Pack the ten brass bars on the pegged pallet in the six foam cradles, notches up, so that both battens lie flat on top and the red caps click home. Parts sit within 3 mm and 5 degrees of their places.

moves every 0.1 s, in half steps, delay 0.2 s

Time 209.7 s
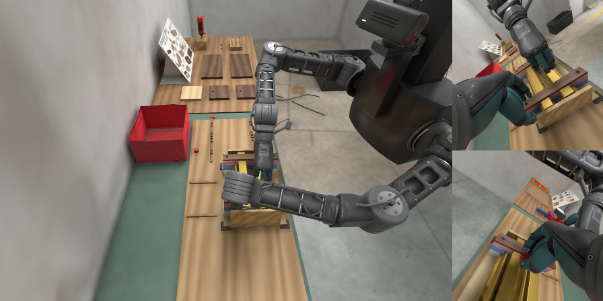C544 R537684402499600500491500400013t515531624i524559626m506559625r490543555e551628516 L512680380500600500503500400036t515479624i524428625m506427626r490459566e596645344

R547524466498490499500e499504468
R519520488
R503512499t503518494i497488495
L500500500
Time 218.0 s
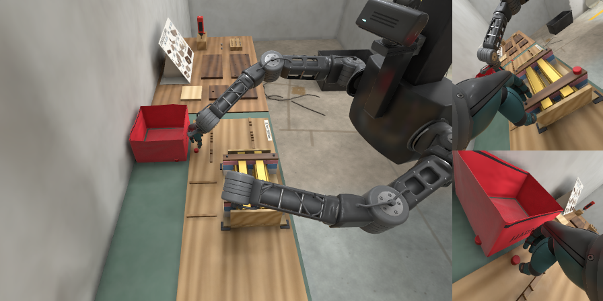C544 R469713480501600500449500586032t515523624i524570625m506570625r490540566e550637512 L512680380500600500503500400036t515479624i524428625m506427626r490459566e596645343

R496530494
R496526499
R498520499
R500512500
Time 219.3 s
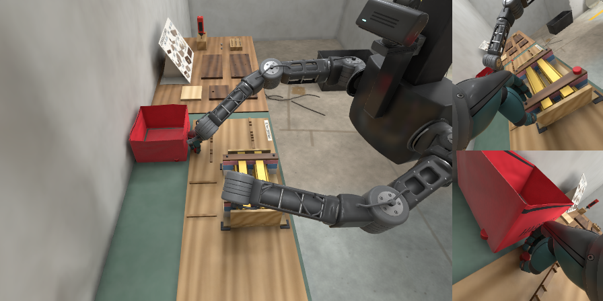C544 R467721479501600500449500586023t515528624i524566625m506566625r490540566e550643508 L512680380500600500503500400036t515479624i524428625m506427626r490459566e596645343

Rt500504500i500495500m500496500
Rt500499500m500501500
Rt500506498i499498499m500498499
Rt501516495i498495498m500494497r500500497
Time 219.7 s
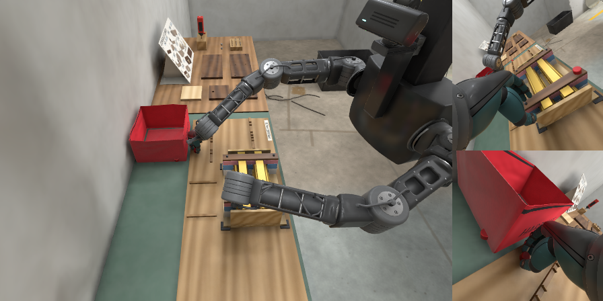C544 R467721479501600500449500586017t515531625i524562625m507563625r490540566e550643508 L512680380499600500503500400036t515479624i524428625m506427626r490459566e596645343

Rt502519494i498494498m499492497
Rt502515495
Rt502516495i499491497m499492497r500500497
R500496500t502515495
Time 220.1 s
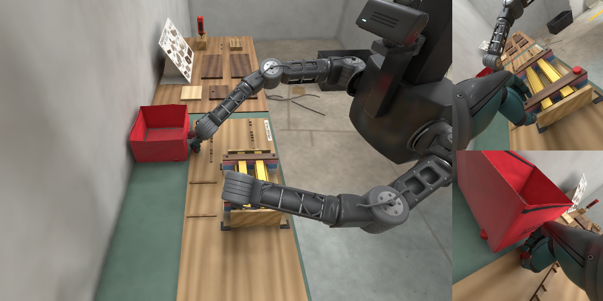C544 R467721479501600500449500586014t515533624i524562625m506562625r490540564e550643508 L512680380500600500503500400036t515479624i524428625m506427626r490459566e596645343

R503486499r500500497
R507470492500498500500r500501497
R521454478500490500500e500462517
R537442463500482500500r500501497e503444525
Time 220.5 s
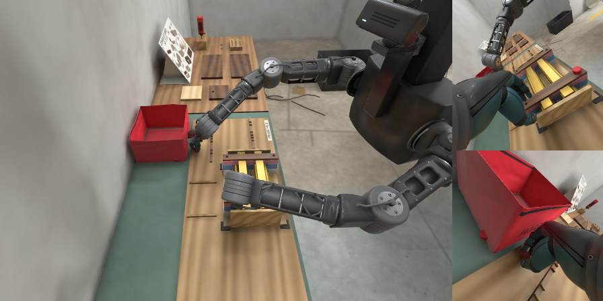C544 R468719479501600500449500586013t515533624i524561625m506562625r490540561e550642509 L512680380500600500503500400036t515479624i524428625m506427626r490459566e596645343

R550440453500478500500t502516495m500492497
R556442446500476500500r500501498
R558444443501474498500t502519493i498490496m500491496
R559444441499474497500t502521492i498489496m500490496r500501499
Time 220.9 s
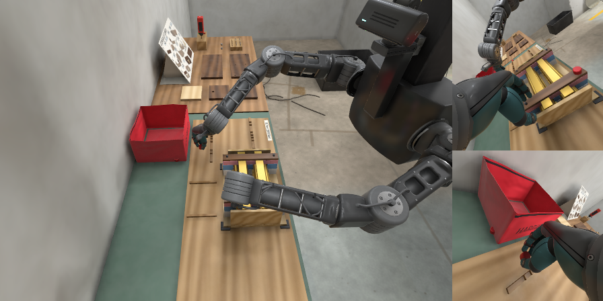C544 R476707470501600501438500578013t515533624i524561625m506562625r490542557e550632514 L512680380499600500503500400036t515479624i524428625m506427626r490459566e596645343

R560446442499474497500t502523491m500489495r500501499 L500500500
R560448442500474500500e510458502
R561450440500474500500t502518493i498491497m500491496
R561456440501476498500t501515495i498493498m500492497
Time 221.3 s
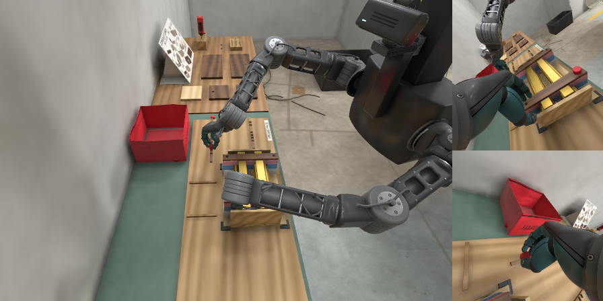C544 R489695457501600500424500564013t515534624i525561625m506562625r490543556e552624517 L512680380499600500503500400036t515479624i524428625m506427626r490459566e596645343

R557474445501480498500
R548492452501486498500
R528506472i498492497
R510512491498498499500
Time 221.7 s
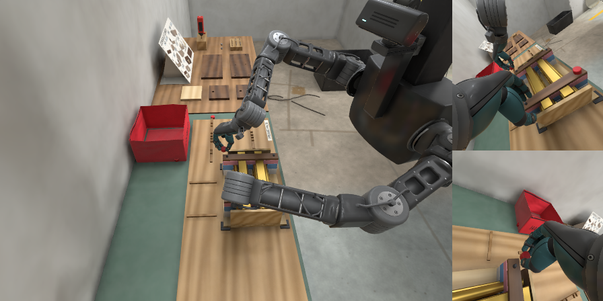C544 R501688445501600501414500551013t515533624i524562625m506562625r490543556e554618515 L512680380500600500503500400036t515479624i524428625m506427626r490459566e596645343

hold
R499502502
hold
hold
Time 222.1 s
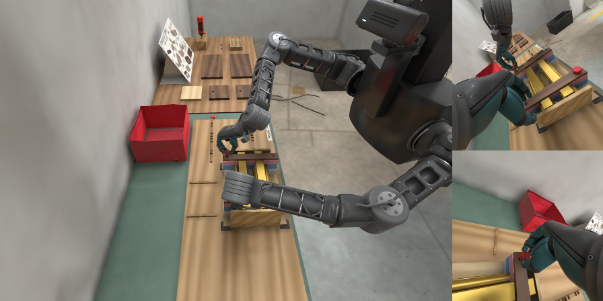C544 R504689443501600500413501549014t515533624i524561625m506562625r490543556e553618514 L512680380500600500503500400036t515479624i524428625m506427626r490459566e596645343

R500504500
R499508497501500503500
R499512497
R501512498
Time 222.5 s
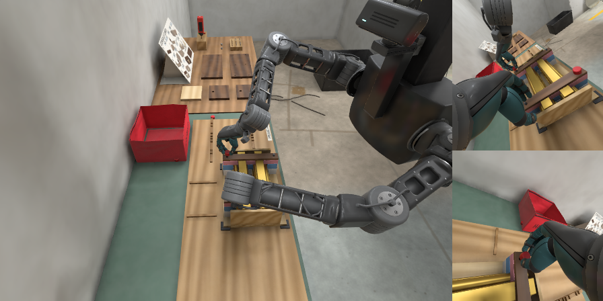C544 R504690442501600500413501549014t515533624i524561625m506562625r490543556e553618514 L512680380499600500503500400036t515479624i524428625m506427626r490459566e596645343

R500512500e501498498
R499512502
R500512500
R502514501
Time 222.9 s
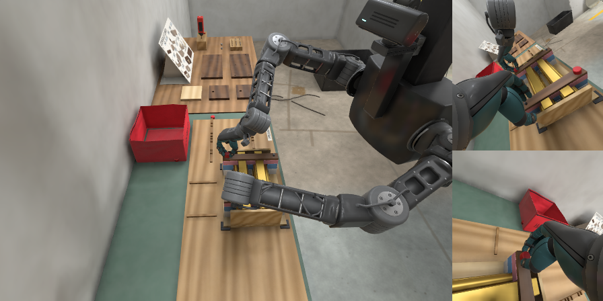C544 R504692442500600501413500549014t515533624i524561625m506562625r490543556e553619513 L512680380499600500503500400036t515479624i524428625m506427626r490459566e596645343

R502516501t502517494i498491497
R502518501t503519493i498490497m500491496
Rt503522492i498489497m500490496
Rt503523491i498489496
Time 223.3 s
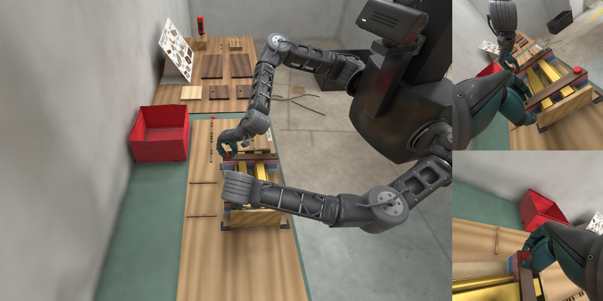C544 R503693442500600501413499549013t514533624i523561625m506561624r490543556e553620513 L512680380499600500503500400036t515479624i524428625m506427626r490459566e596645343

R504504501
R504498501
R502498501
Rt503522492i498488496m500489495
hold
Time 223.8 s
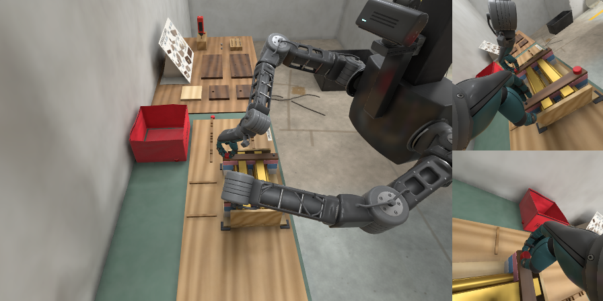C544 R504693442500600501413500549013t515534623i523562625m506562625r490543556e553620513 L512680380499600500503500400036t515479624i524428625m506427626r490459566e596645343

hold
R502500501t501511497i499494498m499494498
Rt499500500i500499500m499500500
Rt500498500i500502500m500502500
Rt500496500i500504500m500504500
Rt500493500i500507500m501507500r500499502
Rt500492500i500507500m500507500r500498506
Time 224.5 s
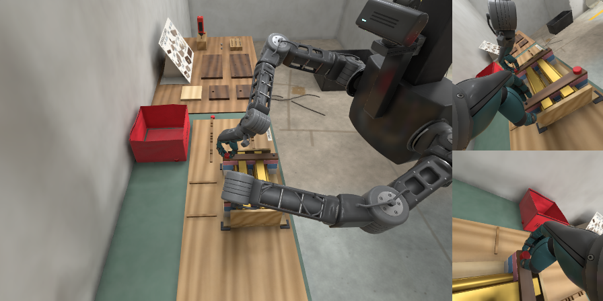C544 R504693442500600501413500549016t515532624i524563625m506563625r490543556e553620513 L512680380499600500503500400036t515479624i524428625m506427626r490459566e596645343

Rt500495500i500504500m500504500r500497507
Ri500501500r500498506
R500492500i500499500r500499505
R500480500
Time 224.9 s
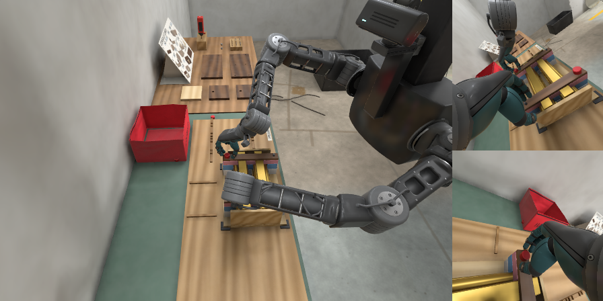C544 R504693442500600501413500549031t515524624i524571625m506570625r490540562e553620513 L512680380499600500503500400036t515479624i524428625m506427626r490459566e596645343

R496468518500498500500
R491464548500492500500
R484476575500488500500e516486577
R482496594500486500500e522494589
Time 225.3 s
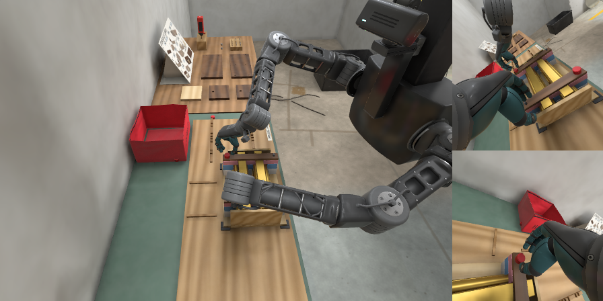C544 R503688445500600501412500548031t515524624i524570625m506570625r490540566e553618515 L512680379499600500503500400036t515479624i524428625m506427626r490459566e596645343

R482516600501486498500e524508595
R482526600501486498500e526520591
R480528597500486500500e532518587
R480528597500486500500
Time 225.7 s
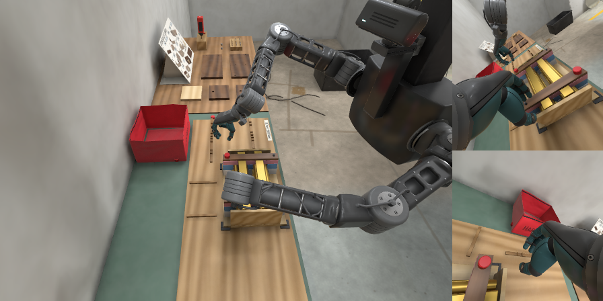C544 R500688465501600501408500539031t515524624i524570625m506570625r490540566e558617533 L512680380499600500503500400036t515479624i524428625m506427626r490459566e596645343

R480528599500486500500
R482530600500486500500
R482530598500486500500
R482528598500486500500
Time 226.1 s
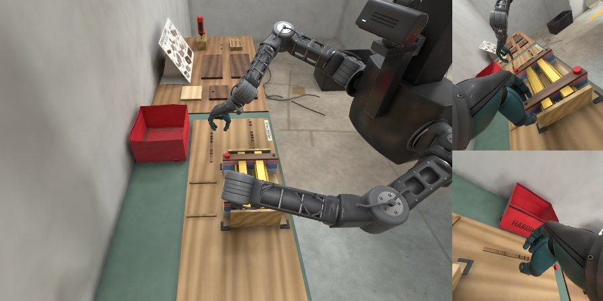C544 R496694483501600501405500530031t515524624i524570625m506570625r490540566e566622552 L512680380499600500503500400036t515479624i524428625m506427626r490459566e596645343

R480528599500486500500
R480528599500486500500
R482530600500486500500
R482530598500486500500
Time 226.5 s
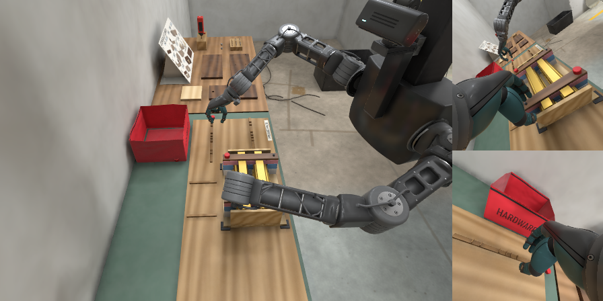C544 R492701508501600501402501518031t515524624i524570625m506570625r490540566e576630566 L512680380499600500503500400036t515479624i524428625m506427626r490459566e596645343

R482530598500486500500
R480530597500486500500
R481532595500486500500
R484532588500488500500
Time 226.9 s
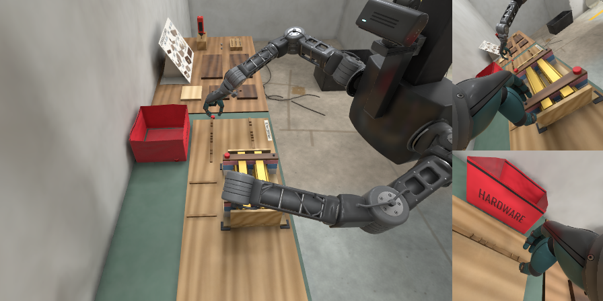C544 R489706526501600501400501509031t515524624i524570625m506570625r490540566e586636575 L512680380499600500503500400036t515479624i524428625m506427626r490459566e596645343

R487530568500490500500
R492524538
R497514514
hold
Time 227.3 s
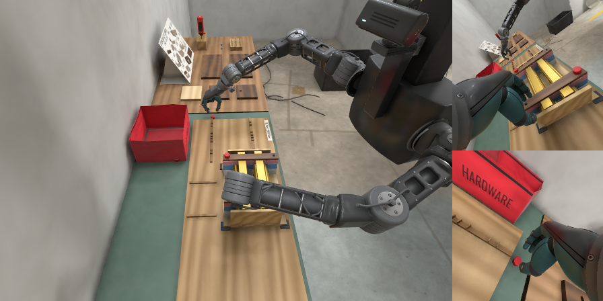C544 R486714546501600500400501499031t515524624i524570625m506570625r490540566e591640578 L512680380499600500503500400036t515479624i524428625m506427626r490459566e596645343

hold
R500500500
hold
R501508498
R501518492
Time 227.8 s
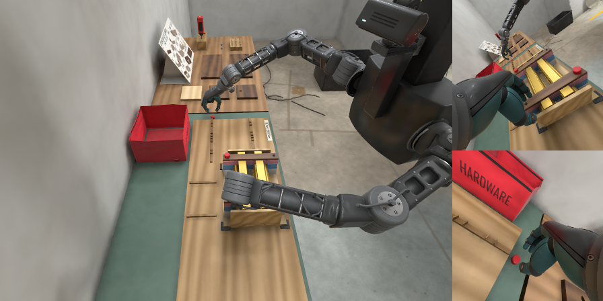C544 R486715547501600501400501499031t515524624i524570625m506570625r490540566e591640578 L512680380500600500503500400036t515479624i524428625m506427626r490459566e596645343

R500528489
R499532491
R500530496
R501524498
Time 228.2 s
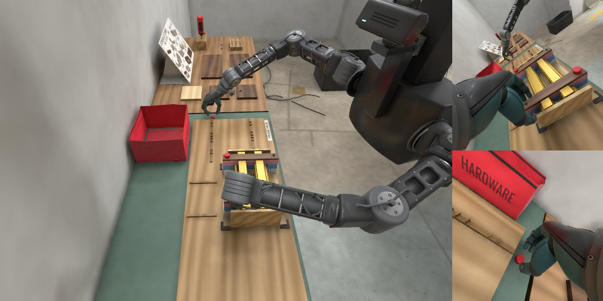C544 R486719546501600501400501499031t515524624i524570625m506570625r490540566e589640577 L512680380500600500503500400036t515479624i524428625m506427626r490459566e596645343

R500516500
hold
hold
hold
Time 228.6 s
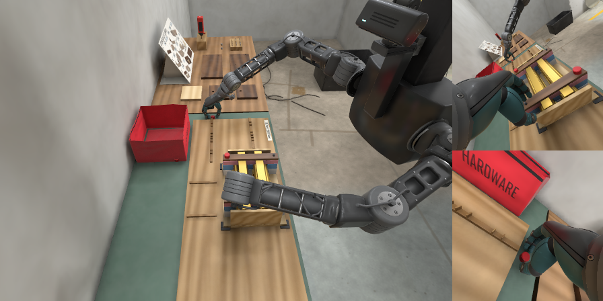C544 R486724545501600501400501499031t515524624i524570625m506570625r490540566e587641576 L512680380500600500503500400036t515479624i524428625m506427626r490459566e596645343

Rt500504500i500496500m500495500
hold
Ri500496500
Rt500503500i500495500m500495500
Rt500503500
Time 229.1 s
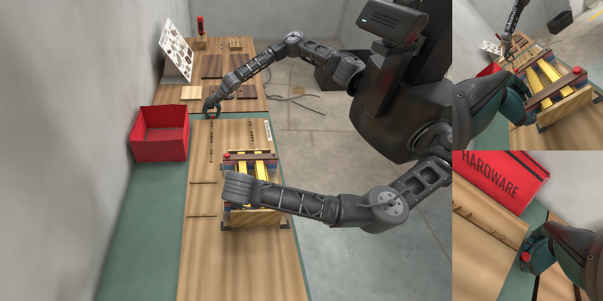C544 R485724545501600501400501499024t515527624i524566625m506566625r490540566e587641576 L512680380499600500503500400036t515479624i524428625m506427626r490459566e596645343

Ri500495500m500495500
Rt500503500i500495500m500495500
Rt500498500i500495500m500495500
Rt500505499i499498499m500498499
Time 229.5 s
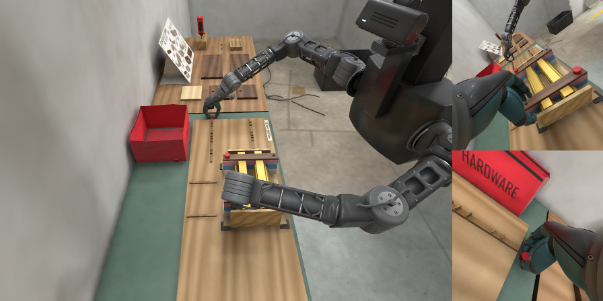C544 R485724545501600501400501499017t515529624i524562625m506561625r490540566e587641576 L512680380500600500503500400036t515479624i524428625m506427626r490459566e596645343

Rt502516496i499495498m500495497r500501498
Rt503526491i498492496m500492495r500500497
Rt503525491i498490496m499490495
Rt502524491i498487496m499488495r500500497
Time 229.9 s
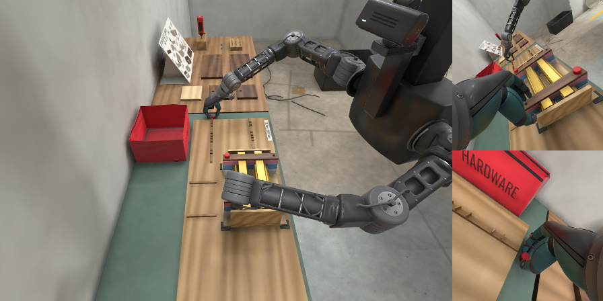C544 R485724545501600501400501499014t515531624i524560625m506560625r490540565e587641576 L512680380500600500503500400036t515479624i524428625m506427626r490459566e596645343

R500492500i498486495r500500497
R500476500
R508456490500492500500r500501497
R519438471500478500500
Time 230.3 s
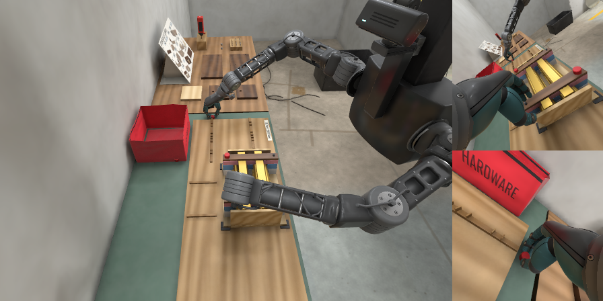C544 R485723545501600501400501499013t516532624i524560625m506559625r490540561e588641576 L512680380500600500503500400036t515479624i524428625m506427626r490459566e596645343

R535438447500466500500
R549458427500462500500r500501497
R555472416500462500500
R556476412498462499500
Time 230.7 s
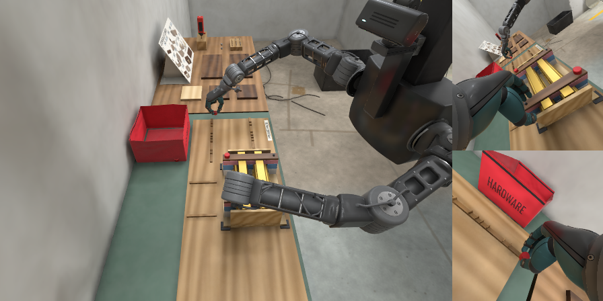C544 R489712539501600501401501484013t516532624i524560625m506559625r490541559e593641579 L512680380499600500503500400036t515479624i524428625m506427626r490459566e596645343

R556478412498462499500
R558478413500460500500
R558478413500460500500
R559478411499462497500
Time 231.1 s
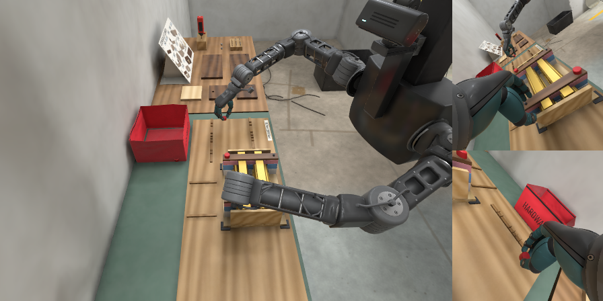C544 R501706520500600501410500457013t515532624i524560625m506559625r490542556e596641581 L512680380500600500503500400036t515479624i524428625m506427626r490459566e596645343

R557478410499462497500
R556476412500462500500
R556476412500462500500e476482485
R558478413499462497500
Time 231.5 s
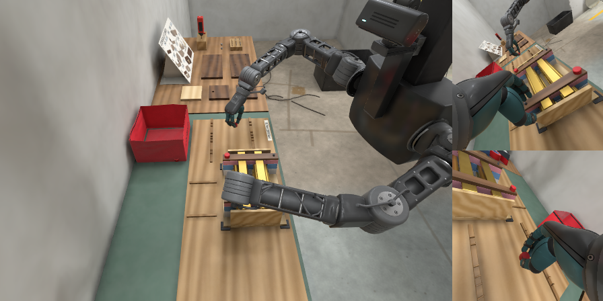C544 R515701498500600501429500430013t515532624i524560625m506559625r490542556e594640580 L512680380500600500503500400036t515479624i524428625m506427626r490459566e596645343

R556476412498462499500
R557478410500462500500
R557478410500462500500
R558478413498462499500e455472462
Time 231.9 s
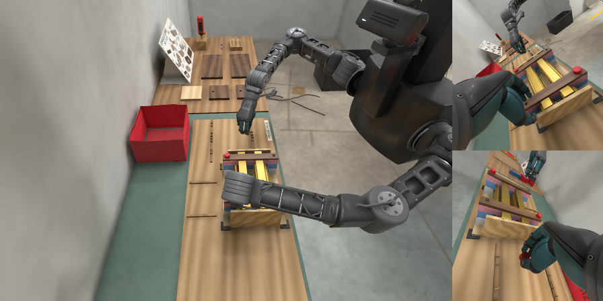C544 R527695479499600500451500413013t515532624i524560625m506559625r490542556e588637576 L512680380500600500503500400036t515479624i524428625m506427626r490459566e596645343

R558476413499462497500
R556476412500462500500
R556480412500462500500
R555486416498464499500
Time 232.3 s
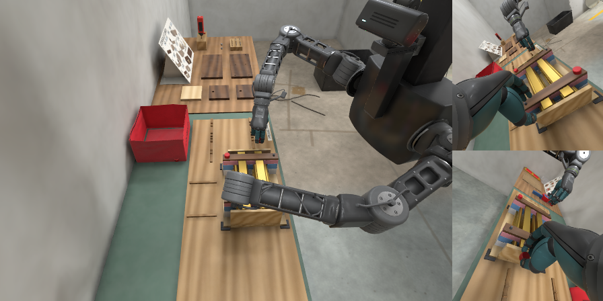C544 R540690460500600500478500402013t515532624i524560625m506559625r490542556e577631567 L512680380500600500503500400036t515479624i524428625m506427626r490459566e596645343

R544494435499474497500
R524504464e479492471
R509508486500498500500t501524491r500501500e492490486
Re499496497
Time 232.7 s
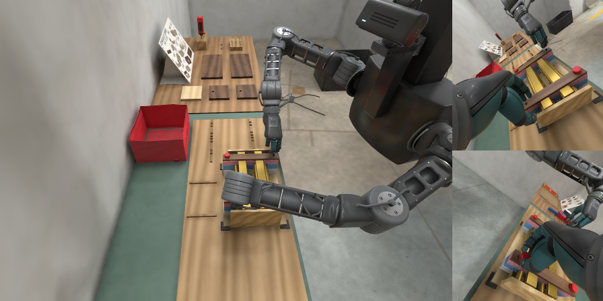C544 R549688444500600500500500400013t515532624i524560625m506559625r490542556e567628555 L512680380500600500503500400036t515479624i524428625m506427626r490459566e596645343

R500502500
hold
hold
R497502501501500498500
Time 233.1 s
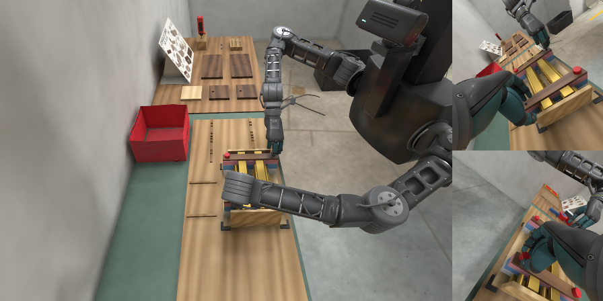C544 R550689443500600500501500400012t514532624i524560625m506559625r490543556e566627553 L512680380500600500503500400036t515479624i524428625m506427626r490459566e596645343

R497506501501500496500
R498510499
R498512499
R500512500
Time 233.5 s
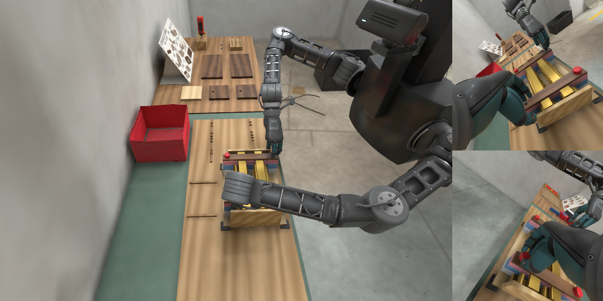C544 R550690443501600501501501400012t514532624i524560625m506559625r490543556e565628553 L512680380499600500503500400036t515479624i524428625m506427626r490459566e596645343

R500512500
R500512500
R500512500
R499514502
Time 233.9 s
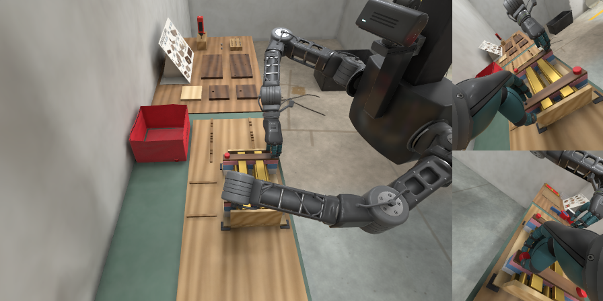C544 R550692443501600501501501400012t514532624i524560625m506559625r490543556e565629553 L512680380499600500503500400036t515479624i524428625m506427626r490459566e596645343

R499516502
R499516502
R499512502
R499504502
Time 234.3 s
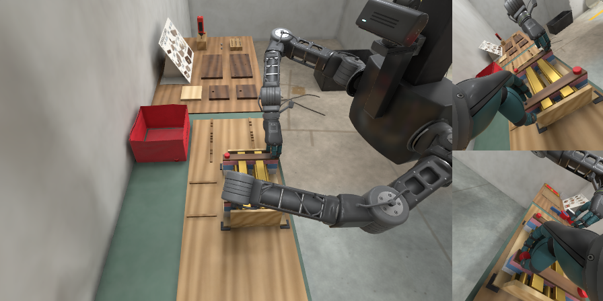C544 R550693443501600500501500400012t514532624i524559625m506559625r490543556e565629553 L512680380499600500503500400036t515479624i524428625m506427626r490459566e596645343

R499496502
R499496502
hold
hold
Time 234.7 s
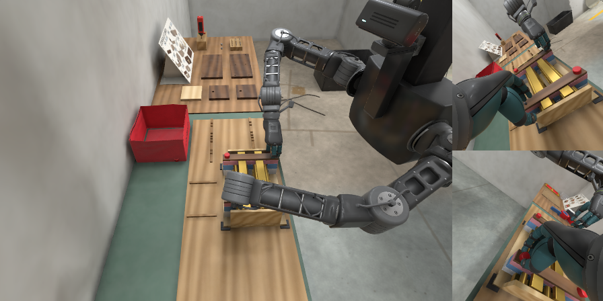C544 R550693443501600501501501400012t514532624i524560625m505559625r490543556e565629553 L512680380500600500503500400036t515479624i524428625m506427626r490459566e596645343

Rt502512497i498493498m500494498 Lt500497500i499502500m500502500
Rt500499500i500499500m500499500 Lt501493499i499503500m500504499r500500497
Rt500498500i500502500m500502500 Lt500499500i500501500m500501500r500501500
Rt500496500i500504500m500504500
Rt500492500i500509499m500510499r500499502 Lr500500502
Ri500509499m500510499r500498506
